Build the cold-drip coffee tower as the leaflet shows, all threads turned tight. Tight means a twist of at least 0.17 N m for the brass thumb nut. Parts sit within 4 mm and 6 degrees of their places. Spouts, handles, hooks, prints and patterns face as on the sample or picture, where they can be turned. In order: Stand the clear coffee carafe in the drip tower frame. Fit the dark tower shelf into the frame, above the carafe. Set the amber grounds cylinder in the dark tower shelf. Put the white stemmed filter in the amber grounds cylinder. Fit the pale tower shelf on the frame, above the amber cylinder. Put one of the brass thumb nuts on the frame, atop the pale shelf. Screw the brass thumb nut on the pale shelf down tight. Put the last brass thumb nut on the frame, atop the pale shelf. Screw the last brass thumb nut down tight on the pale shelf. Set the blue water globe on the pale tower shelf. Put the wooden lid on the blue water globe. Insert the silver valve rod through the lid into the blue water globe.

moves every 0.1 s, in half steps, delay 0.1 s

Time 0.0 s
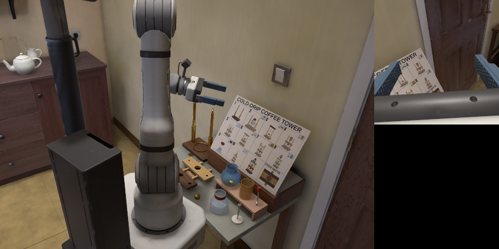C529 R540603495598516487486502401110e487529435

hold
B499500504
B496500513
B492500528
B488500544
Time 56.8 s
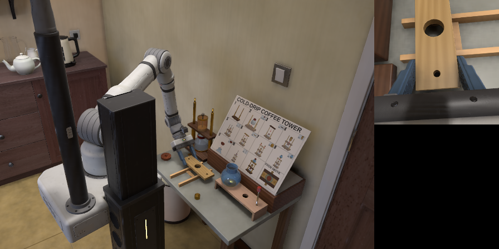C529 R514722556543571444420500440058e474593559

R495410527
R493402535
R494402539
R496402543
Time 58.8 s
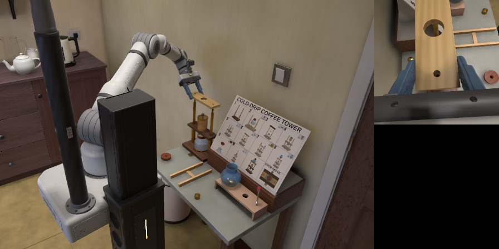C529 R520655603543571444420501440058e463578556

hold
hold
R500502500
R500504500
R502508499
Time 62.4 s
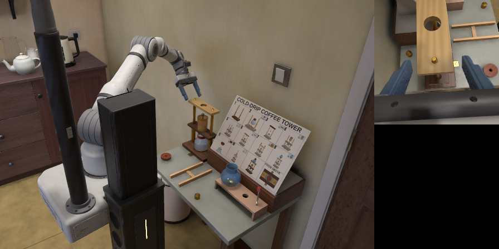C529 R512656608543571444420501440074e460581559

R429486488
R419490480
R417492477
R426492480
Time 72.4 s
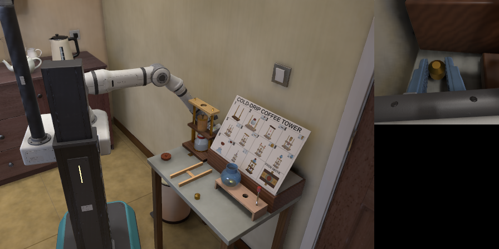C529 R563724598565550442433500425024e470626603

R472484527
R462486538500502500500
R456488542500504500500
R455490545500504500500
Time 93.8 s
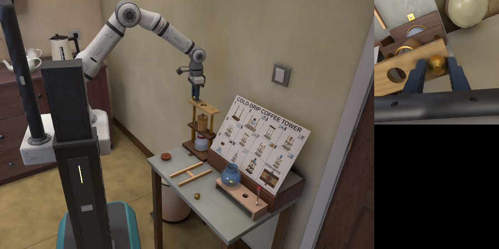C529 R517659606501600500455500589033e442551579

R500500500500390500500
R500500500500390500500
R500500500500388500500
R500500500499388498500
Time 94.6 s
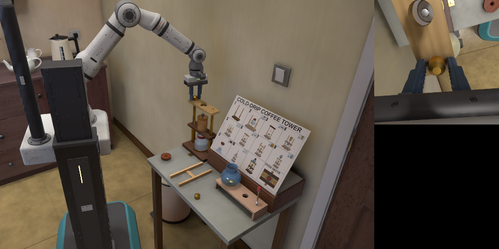C529 R517659606501600500415501447033e442551579

R500500500500390500500
R500500500500392500500
R500500500500408500500
R500500500500432500500
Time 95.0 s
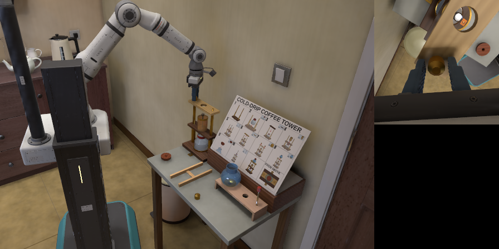C529 R517659606501600500481500402033e442551579

R500498500500462500500
hold
R500500500
hold
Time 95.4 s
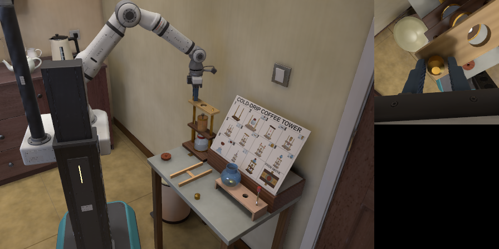C529 R517658606501600500514500401033e442551579

R500500500500500500484
hold
hold
hold
hold
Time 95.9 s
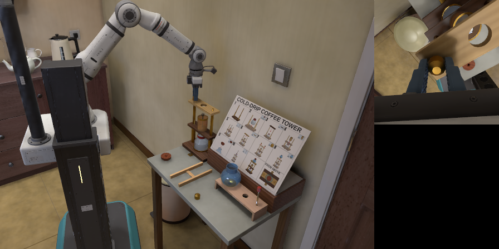C529 R517659606501600500514500401024e442551579

hold
R499500498500506500500
R499500498500526500490
R499500498500552500500
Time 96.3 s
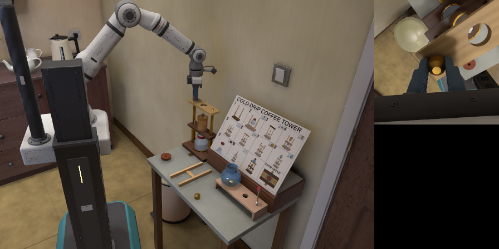C529 R517659606501600500510500400024e442551579

R499500498500582500500
R499500498500602500500
R499500498500610500500
R499500498500610500500
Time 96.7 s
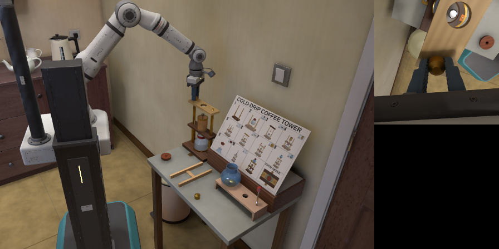C529 R517659606501600500449500414024e442551579

R500500500500610500500
R500500500500612500500
R500500500500612500500
R500500500500610500500
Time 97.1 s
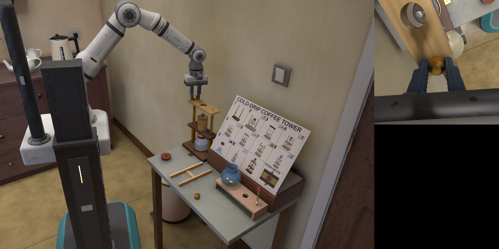C529 R517659606501600500402501480024e442551579

R500500500500610500500
R502500499500612500500
R502500499500612500500
R502500499500612500500
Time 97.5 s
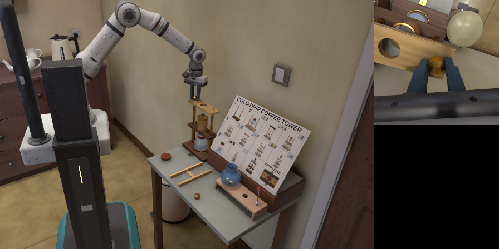C529 R517659606501600500419501559024e442551579

R502500499500612500500
R502500499500610500500
R502500499500610500500
R502500499500612500500
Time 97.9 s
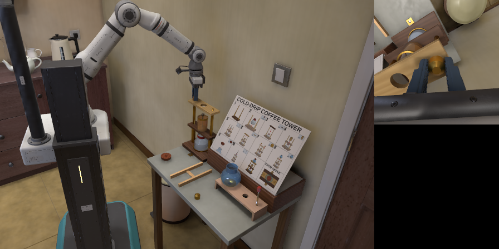C529 R517659606501600500499500600024e442551579

R502500499500612500500
R503500498500610500500
R503500498500610500500
R503500498500612500500
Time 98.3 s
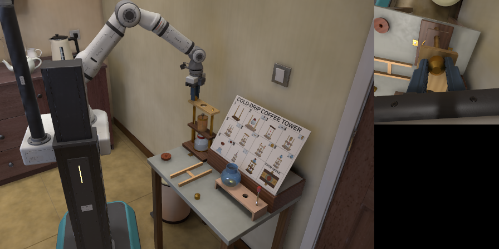C529 R517659607501600500565500576024e442551579

R502500496500612500500
R502500496500612500500
R501500497500612500500
R501500497500612500500
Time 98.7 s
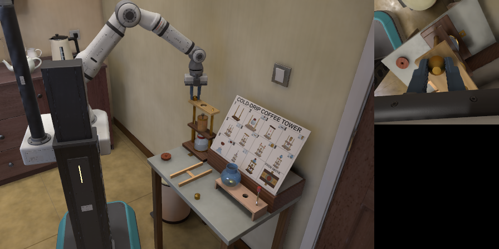C529 R517659607501600500600499502024e442551579

R501500497500610500500
R501500497500608500500
R501500497500592500500
R501500497500568500500
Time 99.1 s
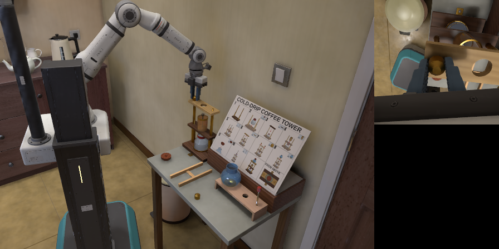C529 R517659607501600500571499429024e442551579

R501500497500538500500
hold
hold
hold
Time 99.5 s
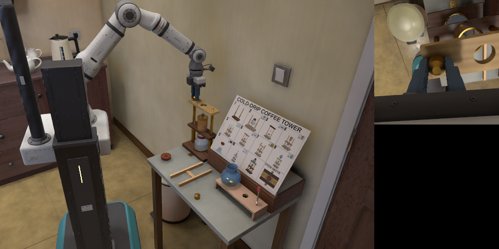C529 R517659606501600500552499415024e442551579

R501500497500500500510
R501500497500500500509
hold
hold
R498500501500486500500
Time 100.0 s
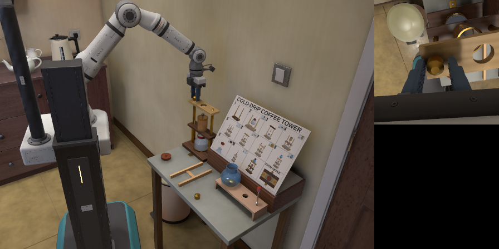C529 R517659606501600500552499414033e442551579

R498500501500464500500
R500500500500438500500
R500500500500410500500
R500500500500394500500
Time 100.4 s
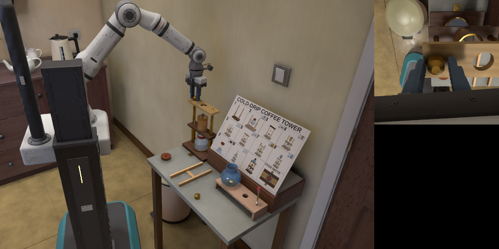C529 R517659606501600500572499430033e442551579

R500498500500390500500
R500498500500390500500
R500500500500390500500
R500500500500390500500
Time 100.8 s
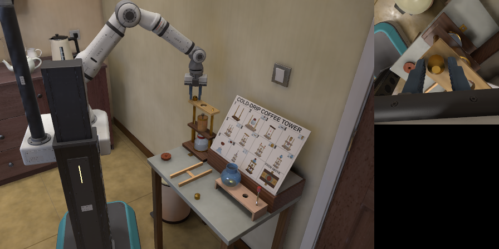C529 R517659606501600500600499504033e442551579

R500500500500388500500
R500500500500388500500
R500500500500390500500
R500500500500390500500
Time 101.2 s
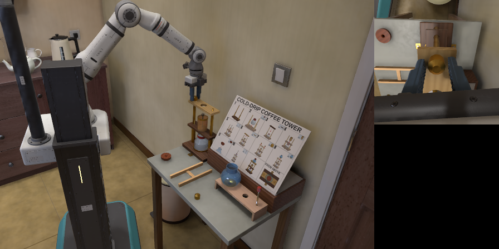C529 R517659606501600500565500576033e442551579

R500500500500388500500
R500500500500388500500
R500500500500390500500
R500500500500390500500
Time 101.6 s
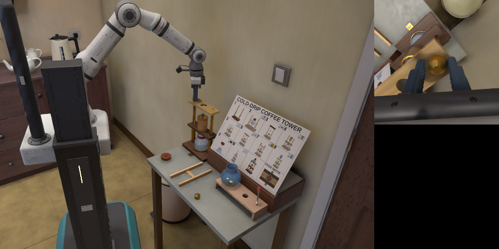C529 R517659606501600500477500597033e442551579

R500498500500390500500
R500498500499388498500
R500500500499388498500
R498500501500390500500
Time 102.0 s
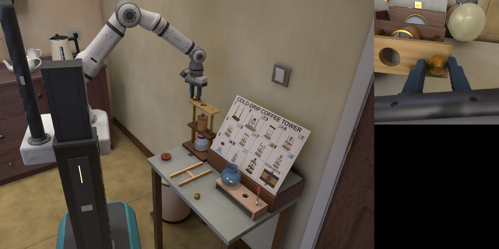C529 R517659606501600500418501558033e442551579

R500500500498390501500
R500500500500388500500
R500500500500388500500
R500500500500402500500
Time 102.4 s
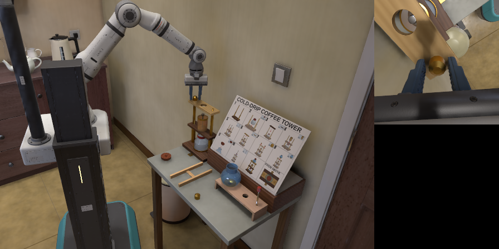C529 R517659606501600500402500479033e442551579

R500500500500424500500
R500500500500452500500
R500500500500478500500
hold
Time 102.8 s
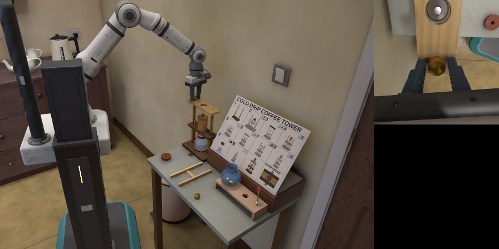C529 R517659606500600500430500429033e442551579

hold
R500498500500502500483
hold
hold
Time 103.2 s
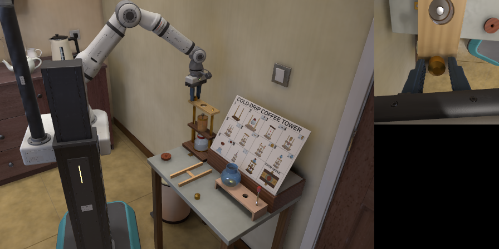C529 R517659606500600500431500427025e442551579

hold
R500500500500504500500
R500500500500520500492
R500500500500542500500
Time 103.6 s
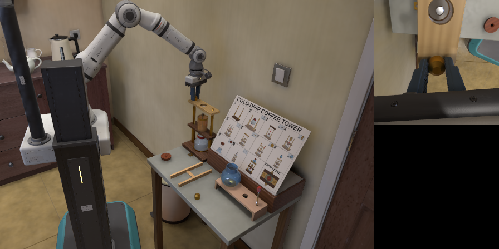C529 R517659606500600500430500428024e442551579

R500500500500568500500
R500500500500588500500
R500500500500598500500
R500500500500600500500
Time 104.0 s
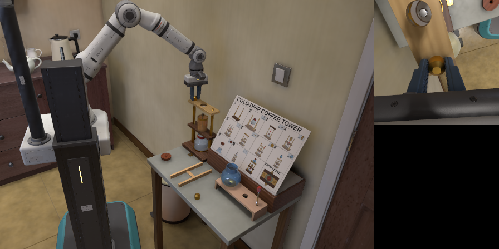C529 R517659606500600500405500467024e442551579

R500500500500598500500
R501500502500596500500
R503500501500580500500
R503500501500558500500
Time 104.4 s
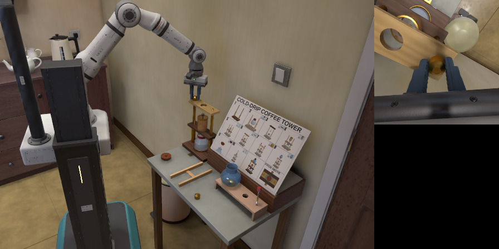C529 R517659606500600500408500539024e442551579

R502500499499532498500
R502500499499512498500
hold
R502500499500502500500
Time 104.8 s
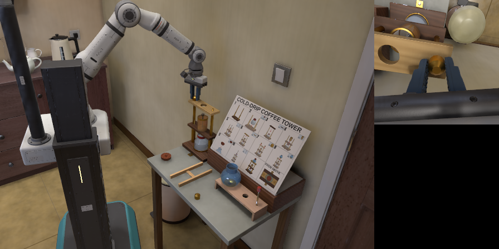C529 R517659606501600500421501562024e442551579

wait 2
R502500499500502500500
R502500499500510500500
R502500499500518500500
R502500499500520500500
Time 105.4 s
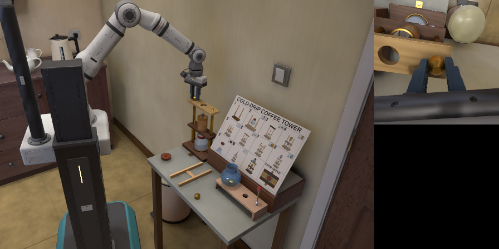C529 R517659606501600500423501564024e442551579

R502500499500520500500
R502500499500514500500
hold
hold
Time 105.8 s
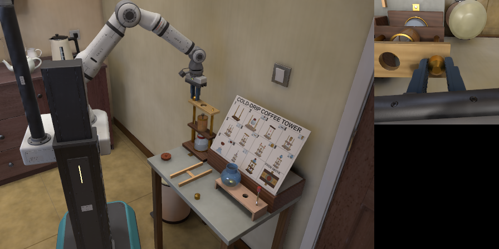C529 R517659606501600500432500573024e442551579

R502500499500528500490
R502500499500558500500
R501500497500584500500
R502500499500604500500
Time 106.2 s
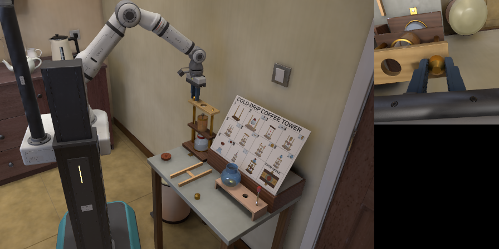C529 R517659606500600500448500586024e442551579

R502500499500612500500
R501500497500614500500
R499500498500614500500
R499500498500614500500
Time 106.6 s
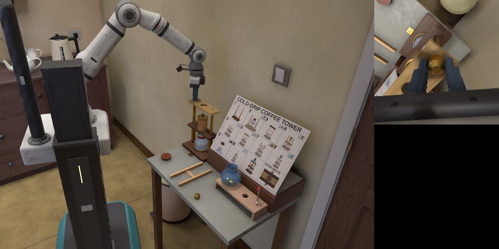C529 R517659606501600500523500597024e442551579

R499500498500616500500
R500502500500616500500
R500502500500614500500
R500502500500614500500
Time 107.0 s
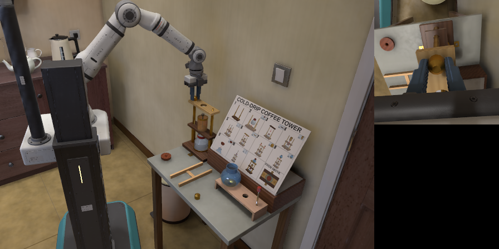C529 R517659606501600499588499548024e442551579

R500500500500614500500
R500500500500612500500
R501500502500594500500
R503500501500574500500
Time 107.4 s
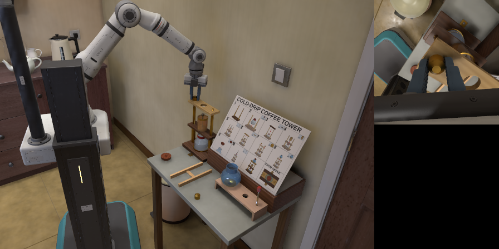C529 R517659606500600499595499468024e442551579

R503500501502544499500
hold
hold
R502500499499502498516
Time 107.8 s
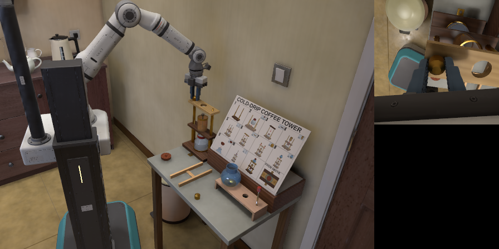C529 R517659606501600500579500438024e442551579

hold
hold
hold
hold
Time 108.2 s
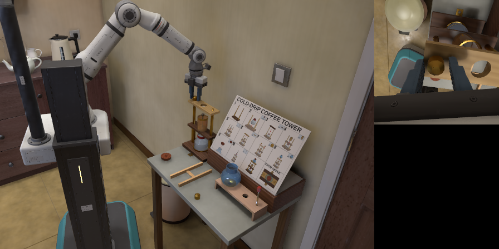C529 R517659606501600500578499438040e442551579

hold
R500490500
R499476498
R498458497
